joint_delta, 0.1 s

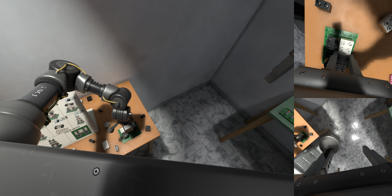R joints 159 47 -128 126 -81 44 147, 367 -351 522, 1 0 -100, 18 -98 0, 110. L joints 70 20 -114 114 -68 -30 128, 346 150 42, 1 0 -100, 81 58 1, 30. Torso joints 837. Camera 116 6 740, 55 6 -83, 10 -99 0

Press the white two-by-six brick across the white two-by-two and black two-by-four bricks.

R497495499491499502494500 L486500496480515495478470 T498
